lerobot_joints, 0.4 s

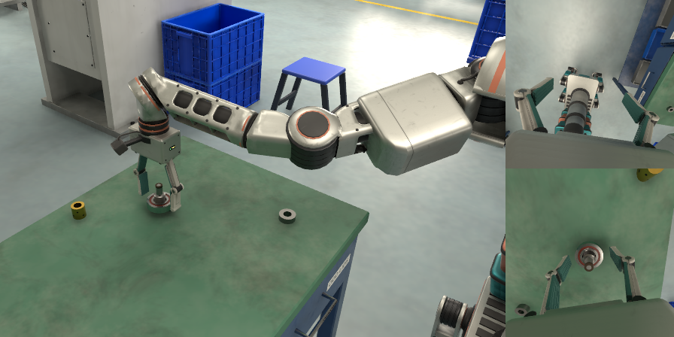R joints 72 37 76 47 78 120 59, 400 -859 39, 1 0 -100, 0 -100 0, 88. L joints 115 9 -83 95 -106 121 -132, 419 -15 303, 0 0 -100, 0 -100 0, 144. Torso joints 297. Camera 1029 -204 718, -70 -45 -56, -56 83 5
{"right_j1.pos": 72.5, "right_j2.pos": 37.1, "right_j3.pos": 76.2, "right_j4.pos": 46.7, "right_j5.pos": 77.6, "right_j6.pos": 119.9, "right_j7.pos": 59.1, "right_grip.pos": 61, "left_j1.pos": 115.2, "left_j2.pos": 9.2, "left_j3.pos": -83.2, "left_j4.pos": 94.9, "left_j5.pos": -106.4, "left_j6.pos": 120.9, "left_j7.pos": -132.4, "left_grip.pos": 100, "t1.pos": 297.2}

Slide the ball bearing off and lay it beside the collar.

{"right_j1.pos": 71.9, "right_j2.pos": 37.0, "right_j3.pos": 76.6, "right_j4.pos": 46.6, "right_j5.pos": 78.4, "right_j6.pos": 119.1, "right_j7.pos": 59.7, "right_grip.pos": 33, "left_j1.pos": 115.2, "left_j2.pos": 9.2, "left_j3.pos": -83.3, "left_j4.pos": 94.9, "left_j5.pos": -106.4, "left_j6.pos": 121.0, "left_j7.pos": -132.4, "left_grip.pos": 100, "t1.pos": 297.2}
